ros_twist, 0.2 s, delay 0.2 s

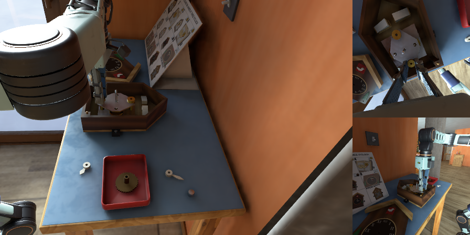R 454 248 73, 0 0 -100, -35 -94 0, 22. Camera 426 -377 540, 32 68 -66, 94 -32 13

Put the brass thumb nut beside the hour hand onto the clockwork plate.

twist: {linear: {x: 0.000, y: -0.002, z: -0.002}, angular: {x: 0.01, y: 0.01, z: -2.08}}
gripper: {position: 0.000}
